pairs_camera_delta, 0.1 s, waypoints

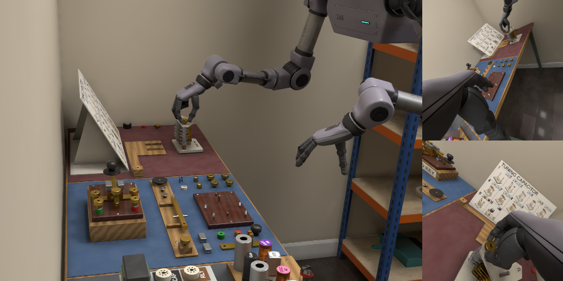R -95 -80 1919, -10 94 32, -96 0 -28, 18, tips 14 31 124, 22 64 126, 5 63 125, -12 41 57, -27 39 53. L 302 67 1413, -10 93 36, 90 23 -36, 96, tips 15 12 123, 26 -105 124, 5 -106 125, -16 -106 122, -40 -102 103. Base. Camera 721, 5 -94 -34

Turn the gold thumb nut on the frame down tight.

R: position x=+1 y=+2 z=-1 rotation rx=-0.2 ry=+12.5 rz=+4.8 grip=-14 thumb thumb_x=+4 thumb_y=+12 thumb_z=-3 index index_x=-1 index_y=-9 index_z=-3 middle middle_x=+0 middle_y=-5 middle_z=-2 ring ring_x=+0 ring_y=+0 ring_z=+0 little little_x=+0 little_y=+1 little_z=-1 | L: position x=+0 y=+0 z=+0 rotation rx=+0.1 ry=-0.5 rz=-0.2 | base forward=+0 left=+0 turn_left=+0.0
